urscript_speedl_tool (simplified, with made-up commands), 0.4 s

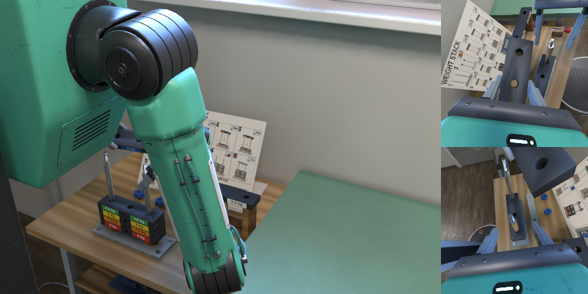R -193 682 1061, -56 76 32, 49 -1 87, 74. L -297 611 1170, 59 79 18, -30 42 -85, 56. Base. Camera 920, -1 48 87, 100 1 0

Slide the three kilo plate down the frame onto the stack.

right: speedl(in_tool([0.000, -0.001, -0.001, 0.00, 0.00, 0.00]), a=5)
right: rq_move(84)
left: speedl(in_tool([0.080, 0.042, -0.009, -0.25, 0.09, 0.07]), a=5)
left: rq_move(149)
set_base([0.000, 0.000, 0.000])
